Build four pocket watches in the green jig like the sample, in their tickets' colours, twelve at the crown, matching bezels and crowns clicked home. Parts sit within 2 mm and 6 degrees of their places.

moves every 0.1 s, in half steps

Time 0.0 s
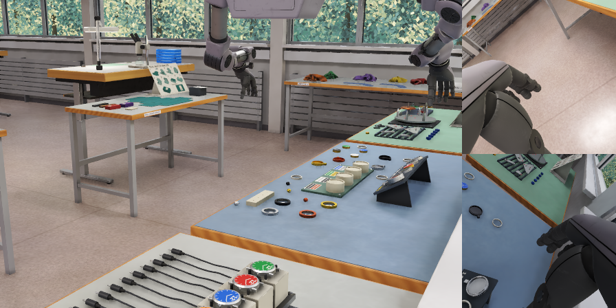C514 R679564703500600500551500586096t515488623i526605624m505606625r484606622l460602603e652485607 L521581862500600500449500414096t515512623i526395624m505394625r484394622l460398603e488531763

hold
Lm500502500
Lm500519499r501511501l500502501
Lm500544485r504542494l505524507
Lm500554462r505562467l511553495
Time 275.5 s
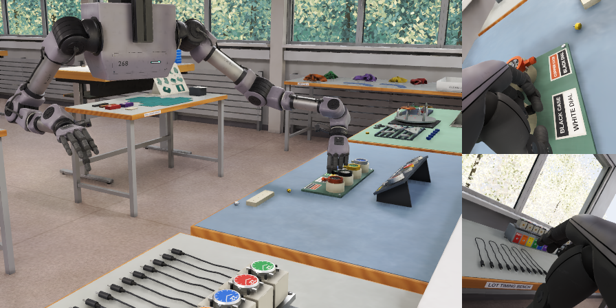C514 R402592601546578458533441426096t515488623i526605624m505606625r484606622l460602603e318574698 L594631705500600500520500598008t515470608i522438609m505456574r489460566l473462559e529563756

L517498492
L523498488
L527496487i500498502
L527494487
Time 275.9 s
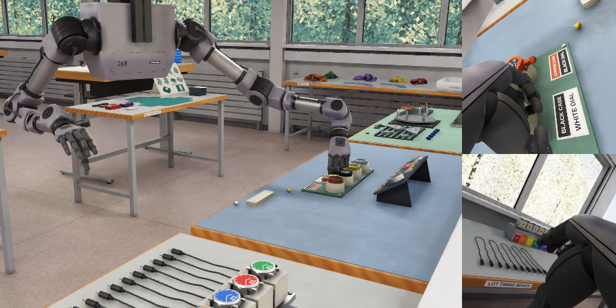C514 R401592601545579458534441426096t515488623i526605624m505606625r484606622l460602603e318574698 L594632705499600500522501598007t515470608i522440608m505456574r489460566l473462559e530562751

L529492487i500496503
Li500495504
Li500494504
L523492494
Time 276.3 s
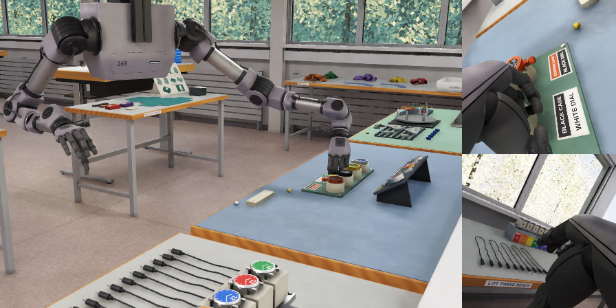C514 R401592601545579458534441426096t515488623i526605624m505606625r484606622l460602603e318574698 L594632704499600499522501597007t515470608i522440608m505456574r489460566l473462559e531562750

L516492498i501493505
L508492503i501493504
L498494504i500493504
L492498503
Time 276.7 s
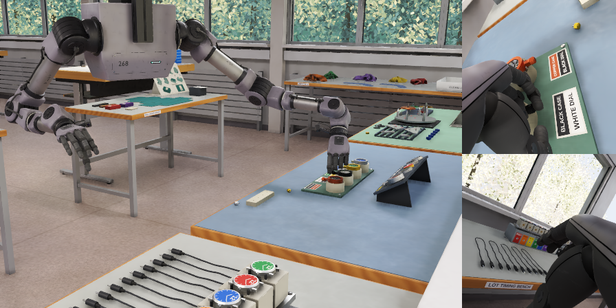C514 R403592601546578458533441426096t515488623i526605624m505606625r484606622l460602603e318574698 L594631706501600500521500598010t515470608i523434612m505456574r489460566l473462559e529563756

L488500501i500497501
L485500492i500500499
L487500485i500504497
L500502478i500504498
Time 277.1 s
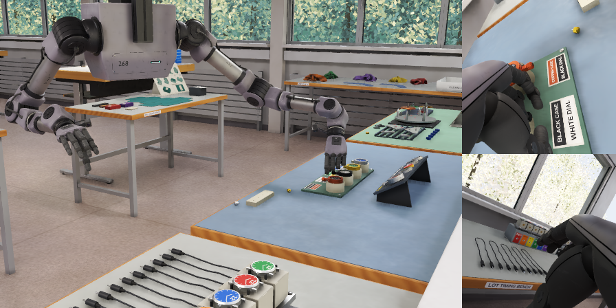C514 R403592601546578458533441426096t515488623i526605624m505606625r484606622l460602603e318574698 L591631704500600500520500598010t515470608i523435611m505456574r489460566l473462559e527564758

L514502477i500503498
L520500480
L517500486
hold
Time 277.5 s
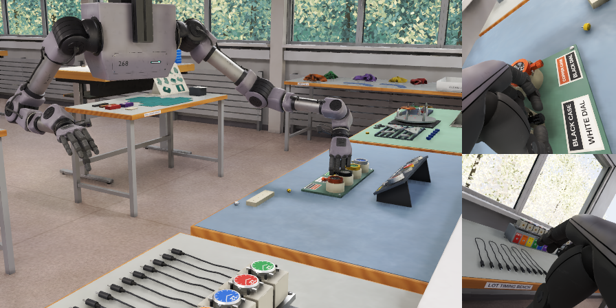C514 R403592601546578458533441426096t515488623i526605624m505606625r484606622l460602603e318574698 L595631700500600500520500598009t515470608i522436609m505456574r489460566l473462559e529564750

L502502498
hold
hold
Li500501500
Lt500497500i500505500
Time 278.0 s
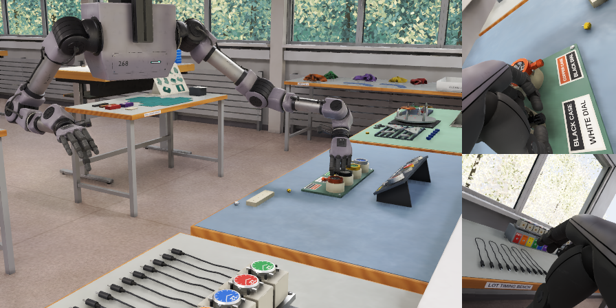C514 R403592601546578458533441426096t515488623i526605624m505606625r484606622l460602603e318574698 L595631700500600500520500598009t515470608i522437609m505456574r489460566l473462559e529564749

hold
Lt500496500i500505500
Lt500497500i500505500
Lt500497500i500505500
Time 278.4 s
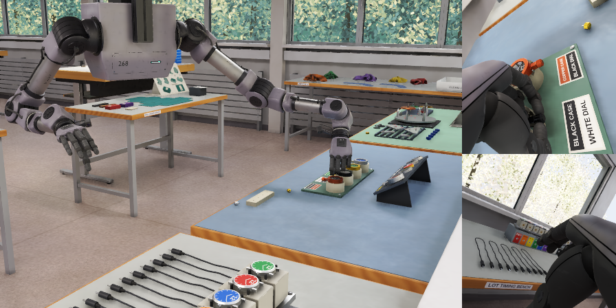C514 R403592601546578458533441426096t515488623i526605624m505606625r484606622l460602603e318574698 L595631700500600500520500598002t515467609i522442610m505456574r489460566l473462559e529564749

Lt500500499i500501499
Lt501498497i500503497m500500497r500499498l500500498
Lt501496497r500500497
L498500502t501495498i500505498m500500497r500500497l500500497
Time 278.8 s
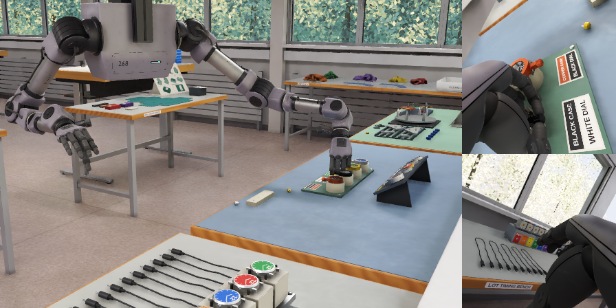C514 R403592601546578458533441426096t515488623i526605624m505606625r484606622l460602603e318574698 L595631700500600500520500598002t515467607i522444609m505456572r489460564l473462558e529564749

L494500501m500500497r500500497
L494500503m500500497r500500497l500500498
L493502505m500500497r500500497l500500498
Lt502495499m500500497r500499497l500500498
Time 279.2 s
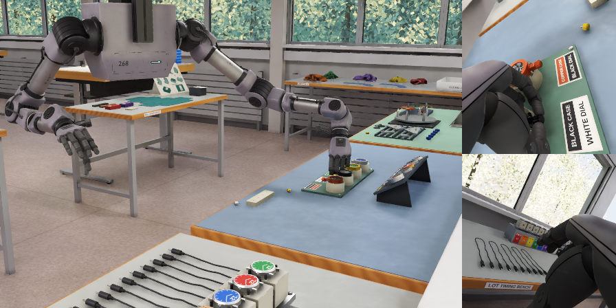C514 R403592601546578458533441426096t515488623i526605624m505606625r484606622l460602603e318574698 L594631700500600500520500598001t515466608i522444609m505456568r489460560l473462555e529564751

hold
L496502502m500500497r500499498l500499498
hold
Lt502497498i500504498
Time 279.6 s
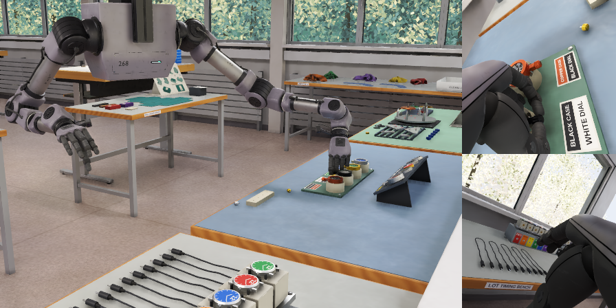C514 R403592601546578458533441426096t515488623i526605624m505606625r484606622l460602603e318574698 L594631700500600500520500598001t515466608i522444609m505456564r488458557l473461552e529564752

Lt501499499i500501499m500500501l500501501
Lt500501500i500499500m500500502r500500501
hold
Lt500501500i500499500
Lt500501500i500499500
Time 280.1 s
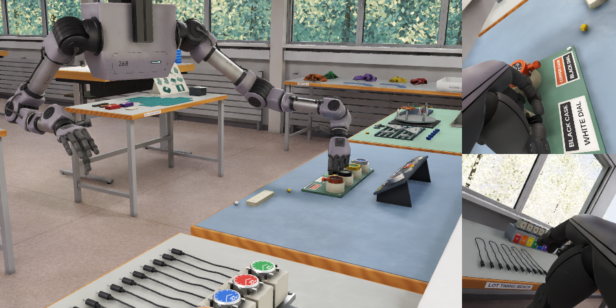C514 R403592601546578458533441426096t515488623i526605624m505606625r484606622l460602603e318574698 L594631701500600500520500598003t514467608i522442609m505456566r488458558l473462554e528564752

Lt500503500i500497500
Lt501506500i501494500m500500502r500501502l500500502
Lt501504500m500500505r500501505l500500504
Lt501501500m500500506r500501505l500500504
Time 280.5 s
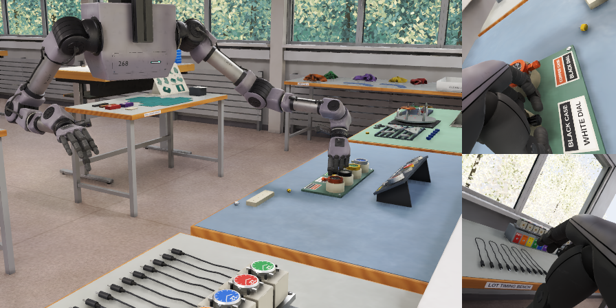C514 R403592601546578458533441426096t515488623i526605624m505606625r484606622l460602603e318574698 L594631701500600500520500598011t515472608i522437609m505456570r489460562l473463557e528565752

Lm500500505r500501505l500500503
Ll500500502
L502498500r500500502
L502492500m500500501
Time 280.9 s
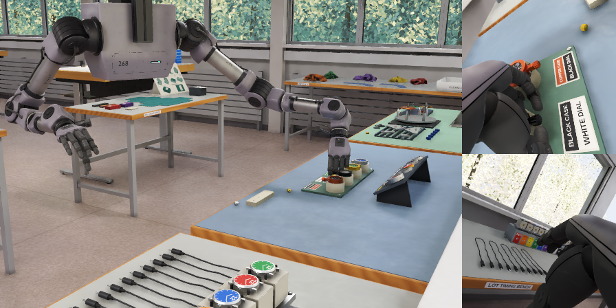C514 R403592601546578458533441426096t515488623i526605624m505606625r484606622l460602603e318574698 L594631701500600500520500598010t515471608i522436609m505456573r489460565l473463559e528564752

L500484500
L496474502
L498468502
L506464497
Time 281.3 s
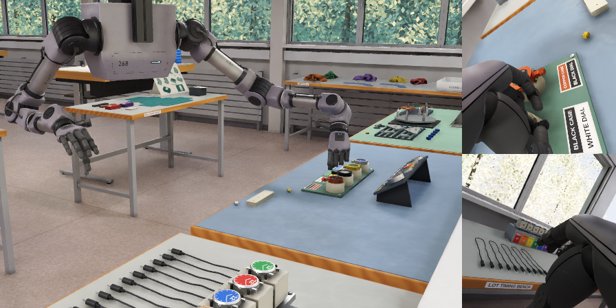C514 R403592601546578458533441426096t515488623i526605624m505606625r484606622l460602603e318574698 L593625701500600500520500598010t515471608i522436609m505456574r489460566l473462559e529563756

L515464491
L517470490
L513482493
L504492496
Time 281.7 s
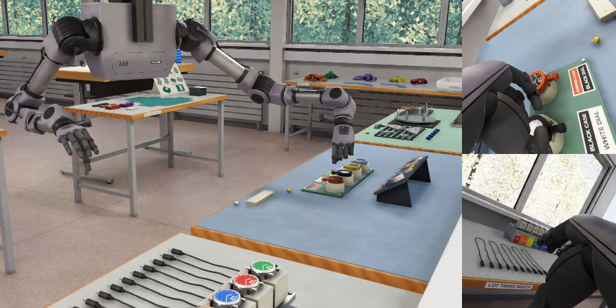C514 R403592601546578458533441426096t515488623i526605624m505606625r484606622l460602603e318574698 L596620699500600500520500598010t515471608i522436609m505456574r489460566l473462559e531561754

hold
hold
hold
L490500495t500501500i500499500
L477500488500498500500
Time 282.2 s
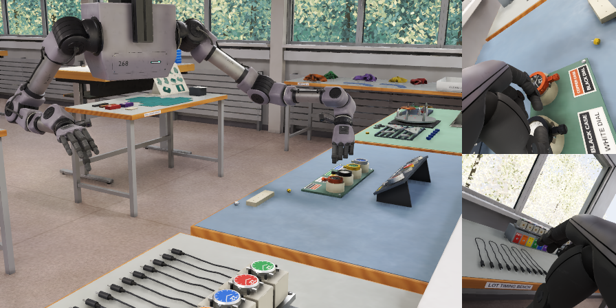C514 R403592601546578458533441426096t515488623i526605624m505606625r484606622l460602603e318574698 L596620698500600500520500598010t515471608i522436609m505456574r489460566l473462559e530561754

L458502476500496500500
L439502464500496500500
L418502452500494500500
L407504445500492500500
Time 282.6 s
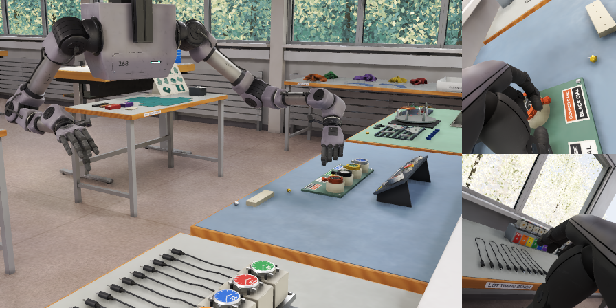C514 R403592601546578458533441426096t515488623i526605624m505606625r484606622l460602603e318574698 L586620692501600500517500599011t515472608i522435609m505456574r489460566l473462559e524567761

L412516449500494502500
L428526457498496502500
L451528469498496500500
L471524483500498500500
